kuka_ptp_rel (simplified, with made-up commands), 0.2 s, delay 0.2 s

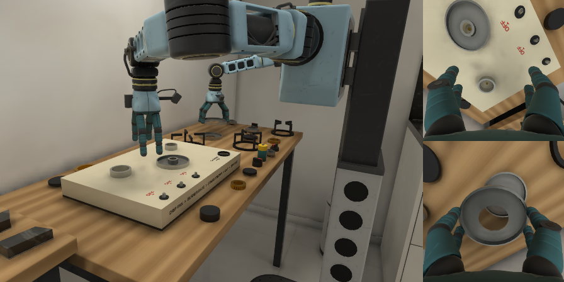R joints 81 56 -96 88 85 -76 -15, 509 -309 79, 0 -1 -100, 66 75 -1, 106, tips 19 -61 131, 19 62 131, -19 62 131, -19 -62 131. L joints 92 81 -99 122 86 -83 1, 388 326 143, 0 0 -100, -76 65 0, 112, tips 19 66 131, 19 -66 131, -19 -66 131, -19 66 131. Torso joints 717. Base. Camera -82 898 361, 43 -86 -28, -89 -45 3

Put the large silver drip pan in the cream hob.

R: PTP_REL {A1 0.31, A2 -6.12, A3 0.97, A4 -0.07, A5 -0.15, A6 -1.96, A7 5.73}
R: GRIP(91.8)
L: PTP_REL {A1 0.26, A2 -0.02, A3 -0.29, A4 -0.03, A5 0.02, A6 0.05, A7 -0.02}
